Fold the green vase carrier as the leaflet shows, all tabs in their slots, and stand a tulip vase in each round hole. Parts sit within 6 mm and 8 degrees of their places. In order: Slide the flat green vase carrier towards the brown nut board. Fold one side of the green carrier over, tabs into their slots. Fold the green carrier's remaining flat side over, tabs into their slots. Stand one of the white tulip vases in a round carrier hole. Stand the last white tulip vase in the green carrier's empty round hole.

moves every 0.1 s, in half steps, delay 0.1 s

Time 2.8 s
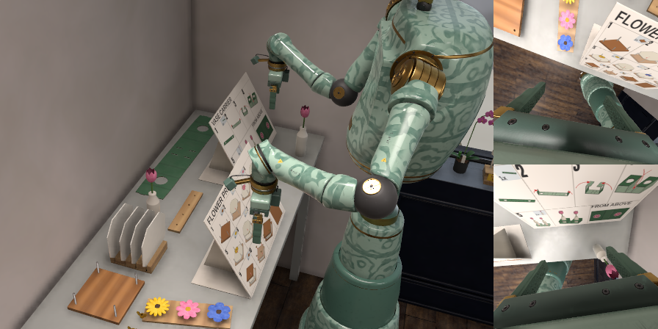C537 R532759696500600499517501599110e584722651 L513753519500600501518500598110e570688474

hold
L500500504
L498500517504500500500
L491502539512502498500e486508512
L486502567520504496500e473512521
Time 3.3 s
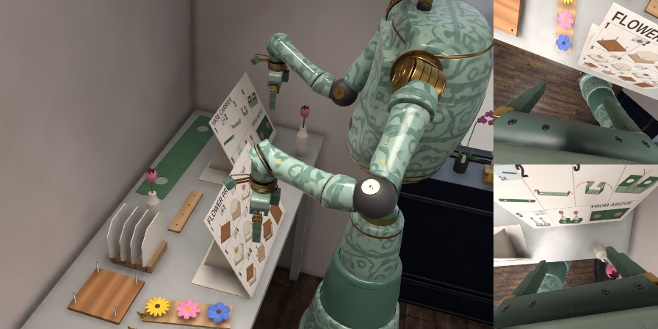C537 R532759696500600499517501599110e584722651 L513753522500600503518497598110e570689475

L478500595528504494500e461516532
L475492622535506493500e450516542
L468480644537510494500e438512553
L466466661540512494500e429504563
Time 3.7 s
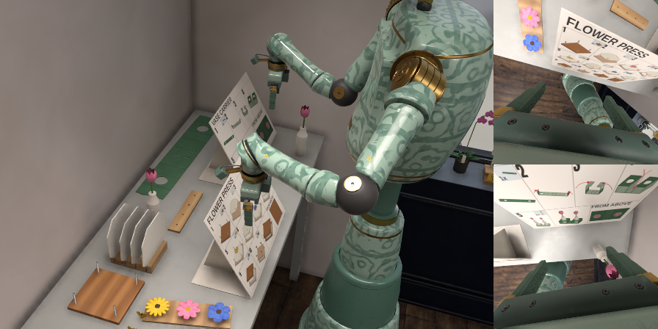C537 R532759696500600499517500599110e584722651 L508752543505597523521476595110e562692481

L463450674541512496500e420492572
L464434680539514497500e416480581
L465420682536516499500e413462587
L469410675533518503500e416446593
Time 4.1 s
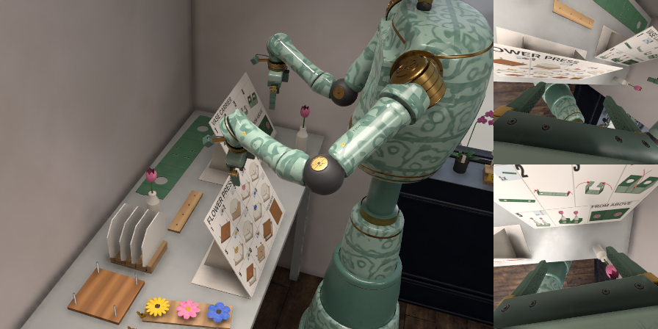C537 R532759696500600499517500599110e585722651 L501741578511587548529451582110e546691496

L469402664528516506500e425430592
L471398649521512509500e434420594
L472400630516510512500e446410590
L474404613512508514500e461406580
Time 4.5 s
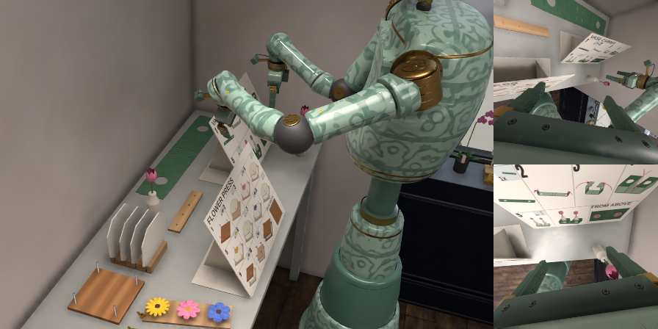C537 R532759696500600499517500599110e585722651 L494722611513579560540440569110e530678516

L472410596508504516500e473408573
R502498499 L474420579507502517500e483416566
L477430562504500516500e491426552
L480444547503498514500e497442542
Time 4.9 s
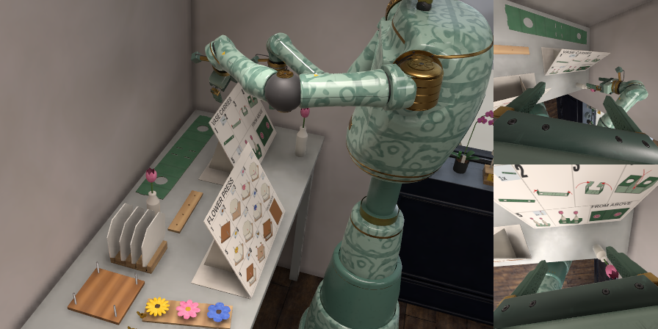C537 R532759696500600499517501599110e585722651 L489704630507576564549441565110e523659532

L486458533502498512500e500458530
L492472518502500508500e501474515
hold
hold
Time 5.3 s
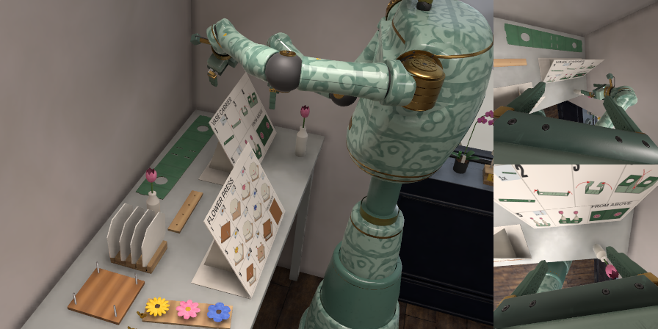C537 R532759696500600499517501599110e585722651 L486696636501576565552444564110e523650538

hold
hold
hold
L503498501
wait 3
R498498501
R484488500500498504500
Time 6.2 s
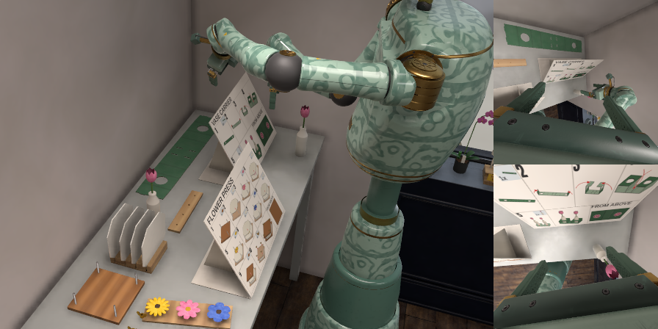C537 R532759696500600499517501599110e585722651 L486696636501576565552444564110e523649538

R456470498502496512500e487494514
R422446494502492521500e477488526
R394422488502486529500e466480538
R375398478501482536500e457472548
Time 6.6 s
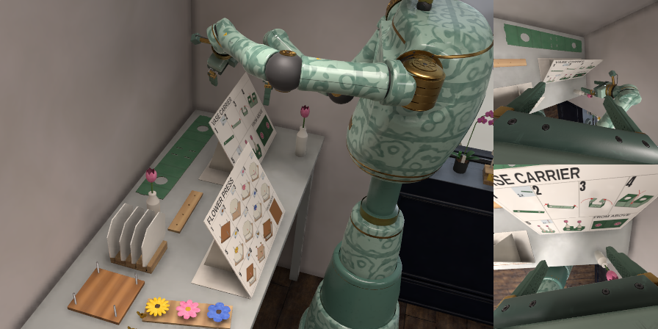C537 R523753695493600500514501599110e582721654 L486696636501576565552444564110e523649538

R366378465500480538500e453462557
R365360452500476538500e449452566
R379352438499472537500e449440575
R399356429498472530500e451432578
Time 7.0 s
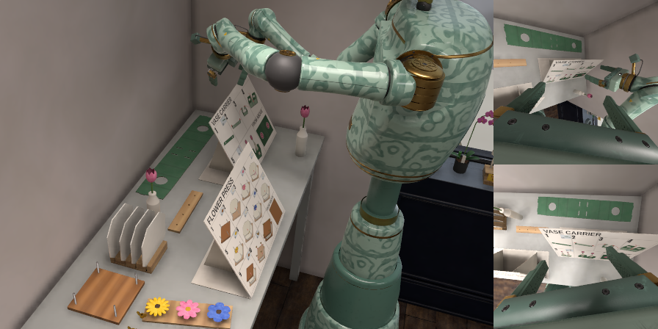C537 R496730689468595498499502600110e572713665 L486696636501576565552444564110e523649538

R423366428496472522500e454420583
R449386434495476512500e461414584
R473406449494482501500e472406583
R494428467492490493500e482402582
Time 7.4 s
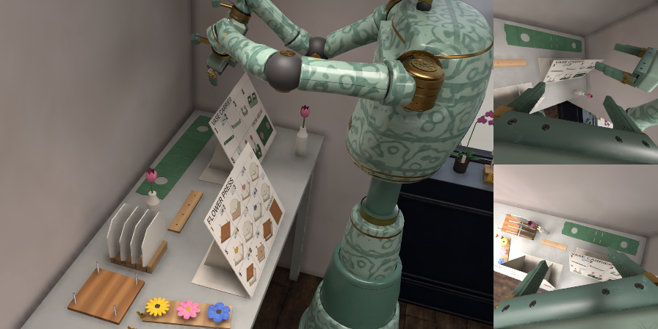C537 R480705676455589491483501598110e562697681 L486696636501576565552444564110e523649538

R510446490490500485500e495402580
R522462511489508479500e504404575
R529472530488516477500e511412567
R534476543487522475500e520420559
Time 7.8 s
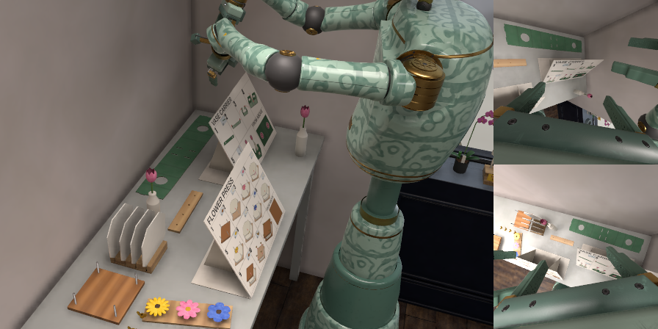C537 R480691672464592485480508598110e560677697 L486696636501576565552444564110e523649538

R535478549485526476500e523428551
R533480550484528479500e526438545
R532484547486526482500e524448537
R526486540488522486500e521462527
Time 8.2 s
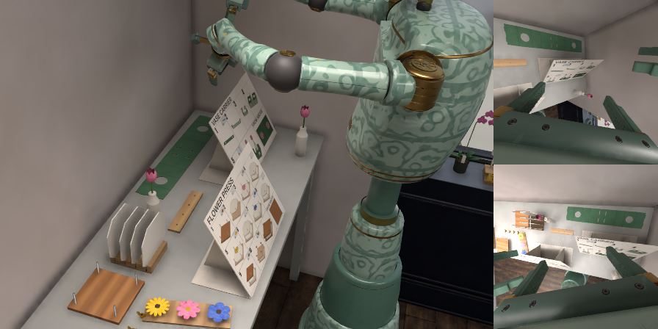C537 R486687682476595481500519598110e565662708 L486696636501576565552444564110e523650538

R520490528492518489500e519472519
R513494516494510494500
R506496506
R501498502500502500500
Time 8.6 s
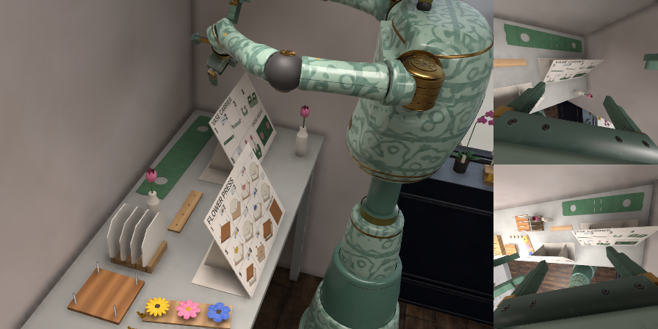C537 R490685688481596478515525596110e568656712 L486696636501576565552444564110e523649538

hold
R502498499500500500500
hold
Re503482505
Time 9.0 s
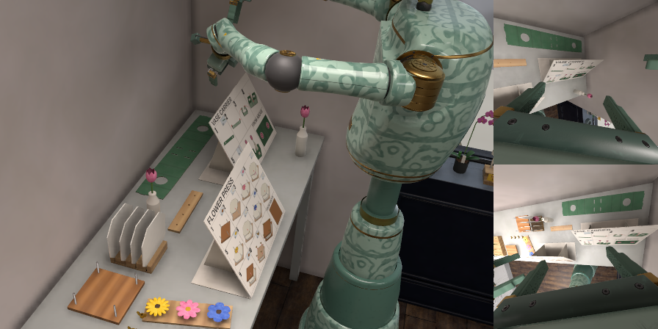C537 R491685688481596478515525595110e569656713 L486696636501576565552444564110e523649538

Re508466507 Le500498500
R502498499e512454510
Re510454506
Re509456504
